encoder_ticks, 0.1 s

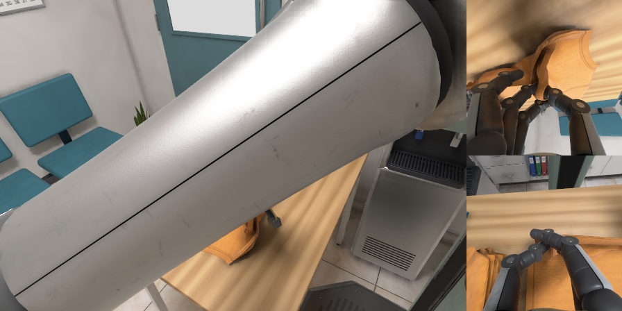R joints 77 7 -128 63 -74 39 49, 379 -127 75, -66 -4 -75, -7 100 1, 0, tips 0 0 141, 23 -12 140, 0 13 151, -23 49 147. L joints 52 52 -96 130 -45 -55 24, 368 132 112, 37 -19 -91, 44 90 -1, 0, tips 0 3 141, 23 -41 146, 0 -12 149, -23 12 141. Torso joints 865. Base. Camera 84 481 618, 52 -60 -61, -79 -60 -8
2922,2127,592,2770,1201,2488,2602,0,0,0,141,23,-12,140,0,13,151,-23,49,147,2640,2645,953,3526,1541,1420,2319,0,0,3,141,23,-41,146,0,-12,149,-23,12,141,865,0,0,2048

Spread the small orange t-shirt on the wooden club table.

2920,2110,579,2738,1197,2505,2585,0,0,14,132,23,-12,140,0,-13,139,-23,49,146,2652,2624,965,3491,1491,1456,2353,0,0,-9,133,23,-41,146,0,10,139,-23,13,141,865,0,0,2048
